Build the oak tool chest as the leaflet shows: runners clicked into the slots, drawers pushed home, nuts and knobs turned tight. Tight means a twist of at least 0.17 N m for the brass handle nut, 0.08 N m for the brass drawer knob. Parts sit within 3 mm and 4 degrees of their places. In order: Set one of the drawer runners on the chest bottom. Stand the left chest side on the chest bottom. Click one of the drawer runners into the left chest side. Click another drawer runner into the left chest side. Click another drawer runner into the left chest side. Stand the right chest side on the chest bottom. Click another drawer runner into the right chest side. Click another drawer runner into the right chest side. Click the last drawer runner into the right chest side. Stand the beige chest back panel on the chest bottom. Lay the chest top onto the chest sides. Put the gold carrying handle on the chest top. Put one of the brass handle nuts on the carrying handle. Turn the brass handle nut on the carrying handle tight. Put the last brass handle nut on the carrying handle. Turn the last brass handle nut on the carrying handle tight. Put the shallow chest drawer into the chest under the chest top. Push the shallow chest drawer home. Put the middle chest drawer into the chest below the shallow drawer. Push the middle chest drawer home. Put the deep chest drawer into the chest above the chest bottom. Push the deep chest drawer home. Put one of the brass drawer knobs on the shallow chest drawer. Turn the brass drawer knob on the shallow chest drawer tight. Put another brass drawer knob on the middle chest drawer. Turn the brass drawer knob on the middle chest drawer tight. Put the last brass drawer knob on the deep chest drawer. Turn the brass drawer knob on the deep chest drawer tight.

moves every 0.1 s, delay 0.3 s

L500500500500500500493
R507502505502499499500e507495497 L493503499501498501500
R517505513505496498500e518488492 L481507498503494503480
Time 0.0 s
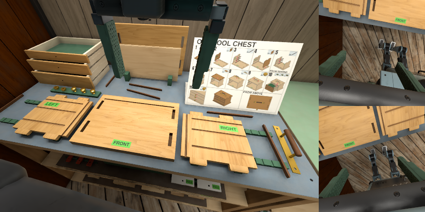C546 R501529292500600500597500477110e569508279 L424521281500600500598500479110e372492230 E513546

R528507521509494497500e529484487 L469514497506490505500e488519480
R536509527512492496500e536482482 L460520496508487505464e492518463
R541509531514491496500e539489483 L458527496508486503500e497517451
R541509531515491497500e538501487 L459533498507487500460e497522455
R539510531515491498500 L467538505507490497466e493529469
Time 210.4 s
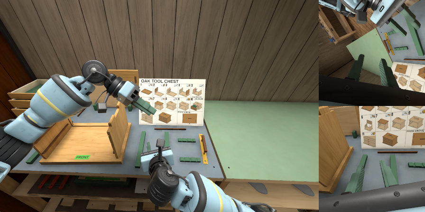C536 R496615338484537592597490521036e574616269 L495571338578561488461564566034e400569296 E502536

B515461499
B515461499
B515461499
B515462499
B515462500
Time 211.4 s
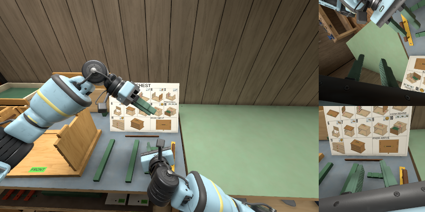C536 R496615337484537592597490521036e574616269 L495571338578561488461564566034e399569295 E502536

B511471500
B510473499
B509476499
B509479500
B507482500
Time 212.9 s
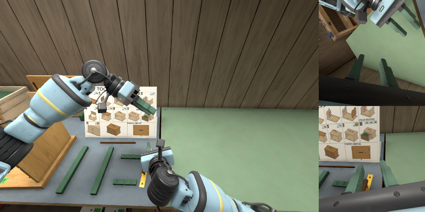C536 R496615338484537592597490521036e576616270 L495571338578561488461564566034e402569296 E502536

hold
hold
L490507504503502502500
L480516508506504505500
L470522512509506507500
L462525515511507508500
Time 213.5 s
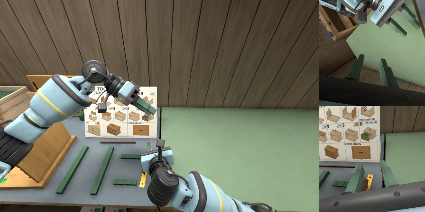C536 R496615338484537592597490521036e576616269 L495571338578561488461564566034e402569296 E502536

L458525516511508508500
L458524516510508508500
L457524517510508509500
L458523517510509509500
L457523517509509508500
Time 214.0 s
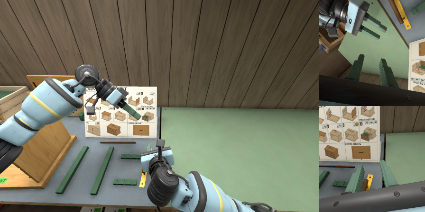C536 R496615338484537592597490521036e576616269 L478582344569572490462547580034e396569293 E502536

L458523516509509508500
L458525516509509509500
L459526516508510510500
L463528515508510510500
L467530514508511510500
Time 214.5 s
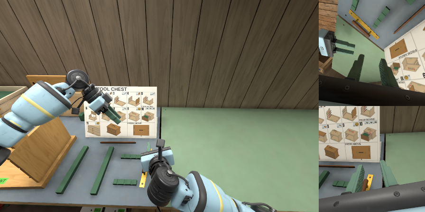C536 R496615338484537592597490521036e576616269 L455595353555583493471527592034e391568290 E502536

L473533512508511510500
L480534510508511510500
L490538507507511510500
L499539504505510509500
L504535502503506505500
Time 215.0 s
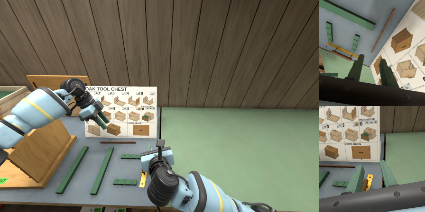C536 R496615338484537592597490521036e576616269 L435611360538592497487509599034e390569289 E502536

L505527500
L504515500
hold
hold
hold
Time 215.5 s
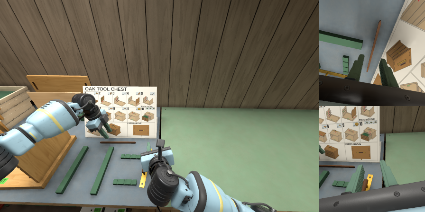C536 R496615337484537592597490521036e576616269 L433630362526597500500500600034e394575289 E502536

L502511501500499500489
L504522501500499500481
L505528501
L505526502500499500500
L505524501
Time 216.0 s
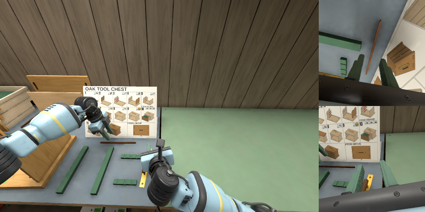C536 R496615338484537592597490521036e576616270 L435634362526597500499500600028e395576290 E502536

L504518501
L503510500
hold
hold
hold
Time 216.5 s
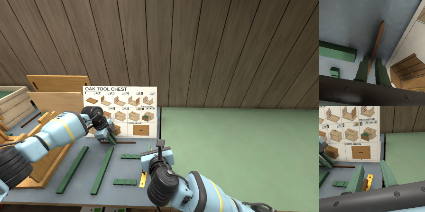C536 R496615338484537592597490521036e576616269 L437646363526597500499501600015e399581290 E502536

L500502500
L500504500
L500506500
L500500500
hold
hold
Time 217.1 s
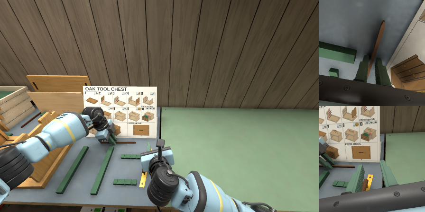C536 R496614338484537592597490521036e576616270 L437647363526597500498500600015e400582291 E502536

hold
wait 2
L498498501
L496495501501500500500
hold
hold
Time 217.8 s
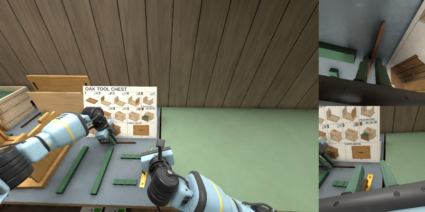C536 R496615338484537592597490521036e576616269 L437647363526597500498500600015e400582290 E502536

L500500500
hold
L500500500500500500484
hold
hold
hold
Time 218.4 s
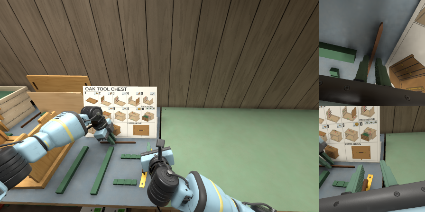C536 R496615338484537592597490521036e576616269 L436645363526597501498499600015e399581290 E502536

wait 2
L500488500
L500474500499500500500
L501461499498498498500
L503456498496496495500
L506453496495493492500
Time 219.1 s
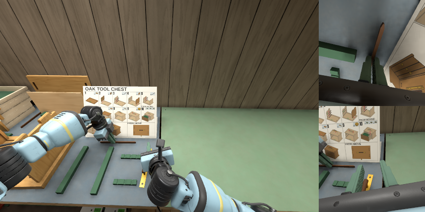C536 R496615337484537592597490521036e576616269 L436644363526597501498500600005e398580290 E502536

L510455494494490490500
L514455493493489489500
L517454491492490488500
L519454489492491489500
L520455489491491489500
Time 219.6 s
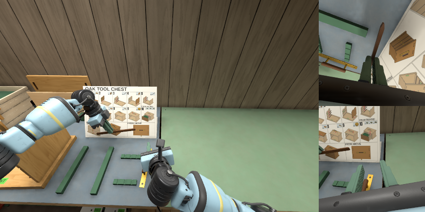C536 R496615338484537592597490521036e576616269 L439620361536593498488507599005e394573290 E502536

L522455488491491489500
L523457487491491490500
L523456487491491490500
L523456487490492490500
L523456487489492490500
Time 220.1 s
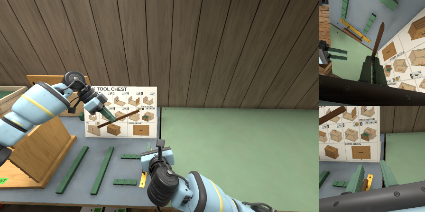C536 R496615338484537592597490521036e576616269 L450595356556582493474526593005e392568290 E502536

L523456487489492490500
L522456488489493490500
L521457488489493490500
L517464490490494492500
L512474493493496494500
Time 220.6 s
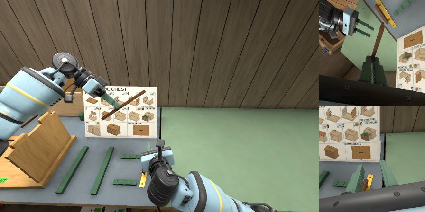C536 R496615338484537592597490521036e576616269 L462571349572569489466548581005e392564292 E502536

L506486497496498496500
hold
hold
hold
hold
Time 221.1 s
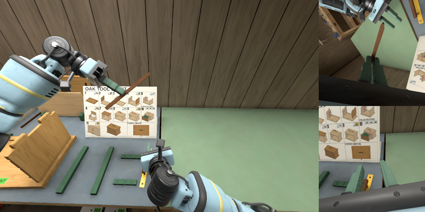C536 R496615338484537592597490521036e576616269 L470554345581557487467564569005e394561293 E502536

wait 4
B500501500
B499503500
B497506500
L499500500 B496510500
B495513500
B494516501
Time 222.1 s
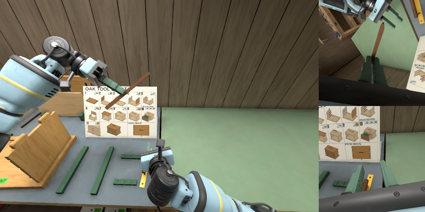C536 R496615337484537592597490521036e576616269 L470554345581556487467564569005e393561293 E502536

B493519501
B491522501
B490525500
L499500499 B489528500
B489530501
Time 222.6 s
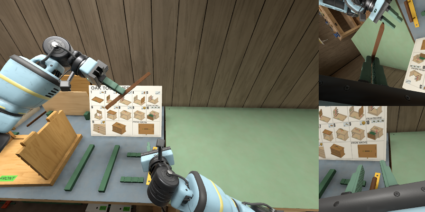C536 R496615337484537592597490521036e576616269 L470554345581556487467564569005e394561293 E502536

B488532501
B487533501
B486535501
B486536501
B486537501
